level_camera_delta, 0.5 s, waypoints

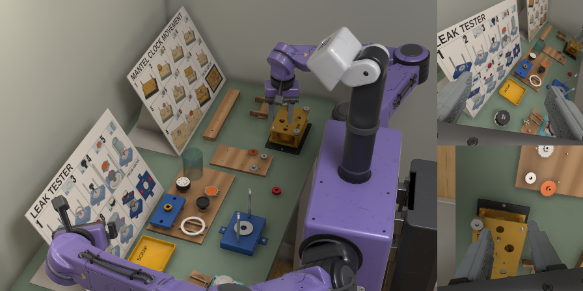R 174 1338 1654, 0 100 0, -100 0 -1, 44. L -269 1118 1032, 2 50 87, 98 -16 7, 94. Base. Camera 1461, 0 66 75, 100 0 0

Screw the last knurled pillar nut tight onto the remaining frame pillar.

R454550448499470500500 L500500500
